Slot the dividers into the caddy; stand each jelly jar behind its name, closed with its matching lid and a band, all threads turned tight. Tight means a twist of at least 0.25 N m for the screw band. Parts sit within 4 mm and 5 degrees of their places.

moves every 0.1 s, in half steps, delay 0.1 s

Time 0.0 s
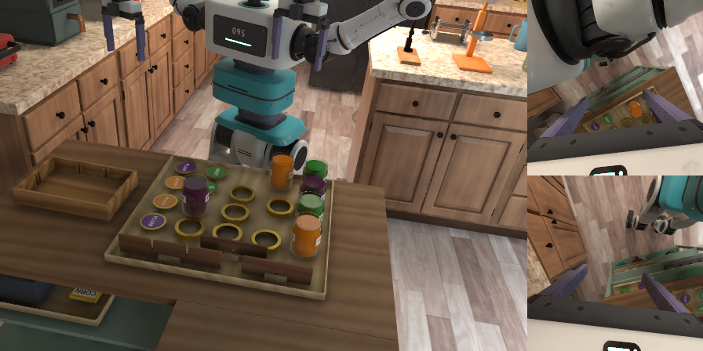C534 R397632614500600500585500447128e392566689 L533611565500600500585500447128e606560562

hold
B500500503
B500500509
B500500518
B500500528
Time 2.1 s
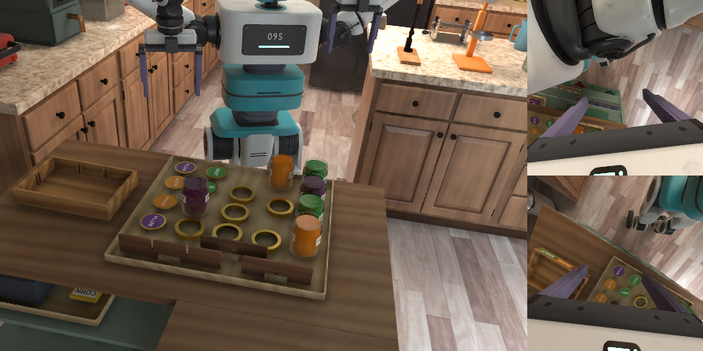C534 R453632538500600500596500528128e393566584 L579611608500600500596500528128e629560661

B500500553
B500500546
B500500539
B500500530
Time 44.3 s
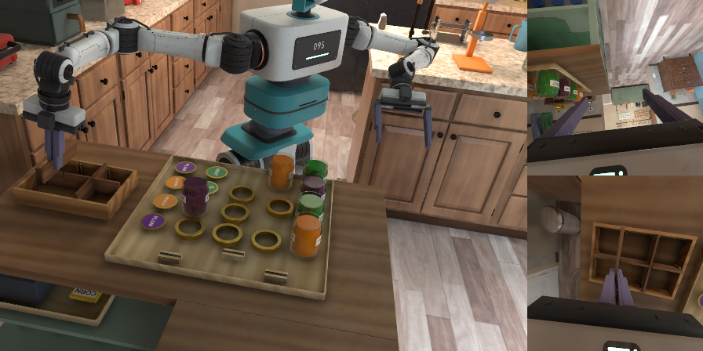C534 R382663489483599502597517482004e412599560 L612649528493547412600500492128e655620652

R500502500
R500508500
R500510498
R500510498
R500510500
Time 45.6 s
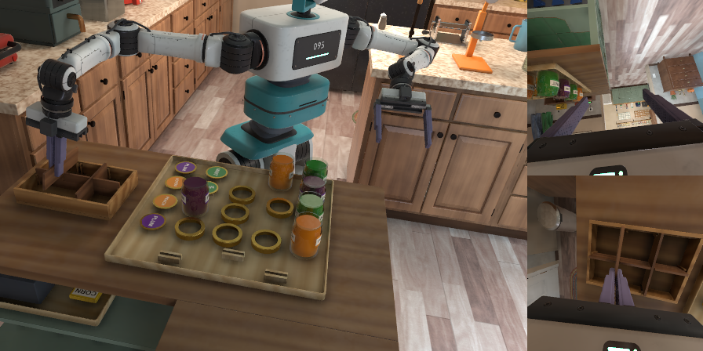C534 R382669488482598500597517481004e411601562 L612649528493547412600500492128e655620652

hold
R500504502502500500500
R500506500506500499500
R500508500506500499500
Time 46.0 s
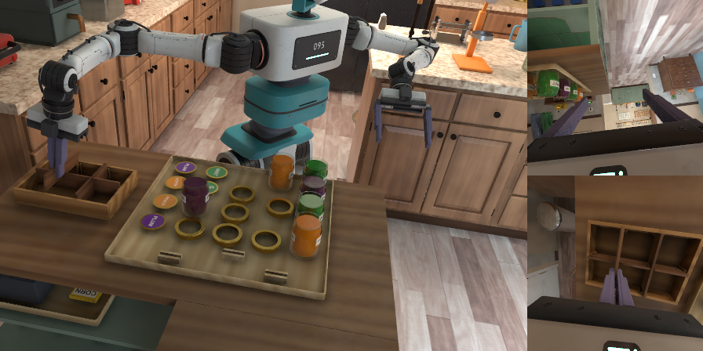C534 R382670489483598500597517481004e412601561 L612649528493547412600500492128e655620652

R500508500
R502504500
R504504499500500500500
R504504499
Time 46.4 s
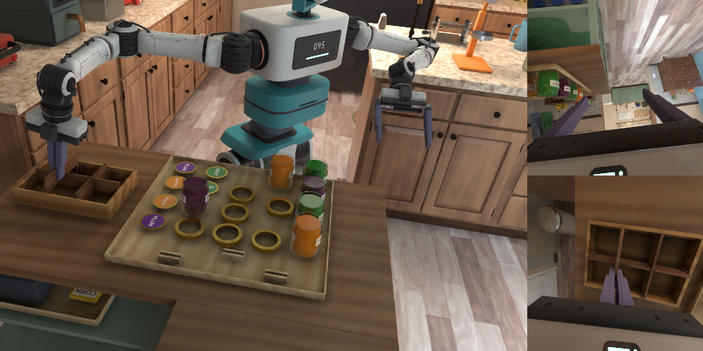C534 R382670489483598503597518482004e412601560 L612649528493547412600500492128e655620652

R506504499
R504504499499500494500
R500506500498500486500
R496504501496500480500
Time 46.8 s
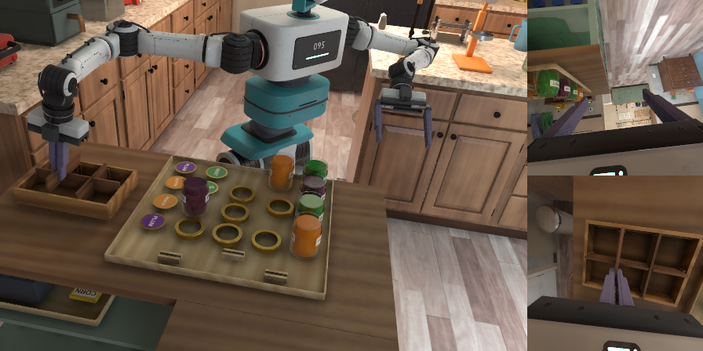C534 R383671488486599502597514482004e412602560 L612650528493547412600500492128e655620652

R496504501496500480500
R498504498497500484500
R498508500499500492500
R498510500
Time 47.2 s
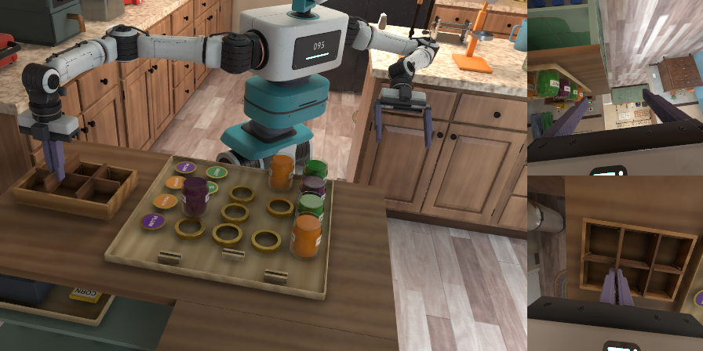C534 R382672488499600500598501482004e412605558 L612649528493547412600500492128e655620652

R498510500
R500510500
R500512500
R500512500
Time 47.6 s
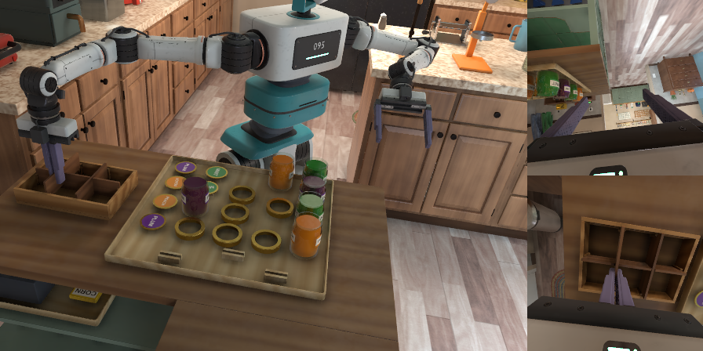C534 R382675488499600500598501482004e411605558 L612649528493547412600500492128e655620652

R500510500
R500510500
R500512500
R500512500
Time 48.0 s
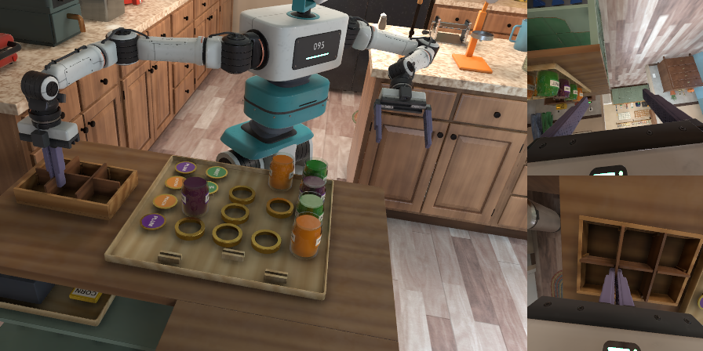C534 R382677489499600500598501482004e411606558 L612649528493547412600500492128e655620652

R500508500
R500506500
hold
hold
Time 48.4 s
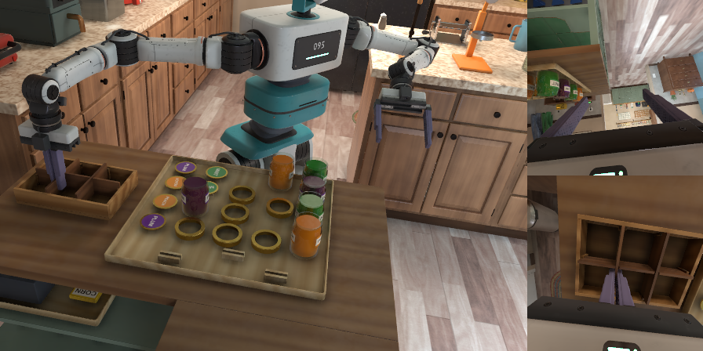C534 R382679489499600500598501482004e411607558 L612649528493547412600500492128e655620652

R500502500500500498514
hold
hold
hold
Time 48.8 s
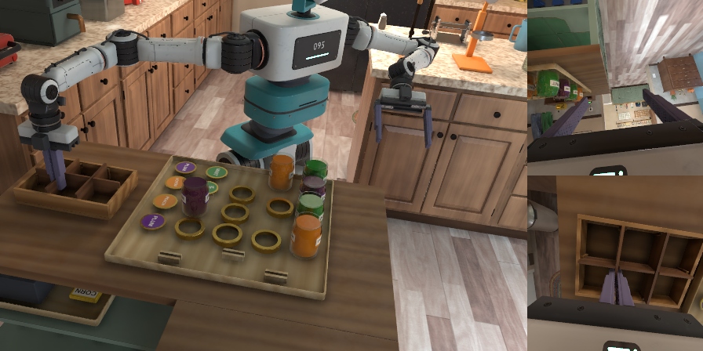C534 R382679489500600500598500482018e412607558 L612649528493547412600500492128e655620652

R500500500
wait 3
R500482500
R500460502500500500540
R511436502500500500540
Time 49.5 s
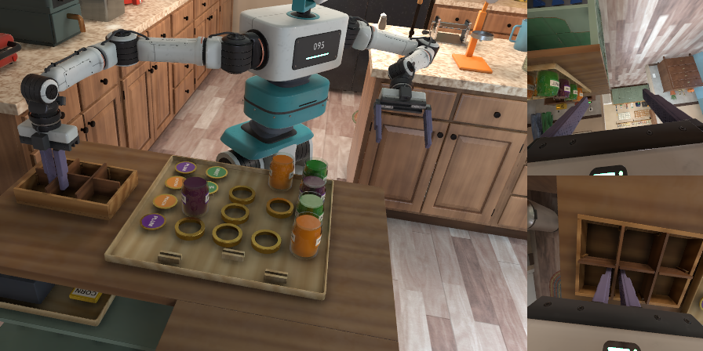C534 R382676488500600500598500482018e411605558 L612649528493547412600500492128e655620652

R525424506500500500540
R555446514500502500540
R585478523500502500539
R602500526e500506547
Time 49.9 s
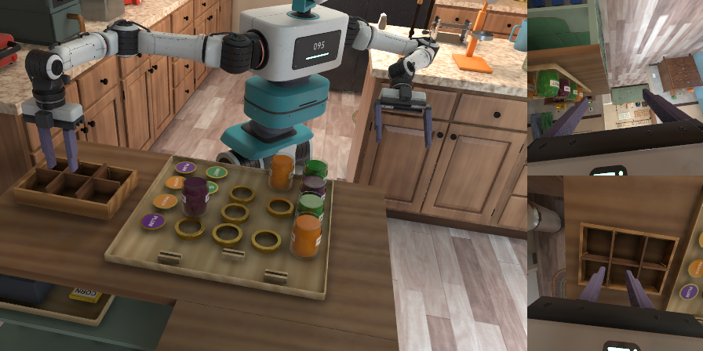C534 R391663491499600499598501481058e412601565 L612649528493547412600500492128e655620652

R611510529e501510540
R613514529502500498500e501510530
R615514528e502508520
R615514530e502506510
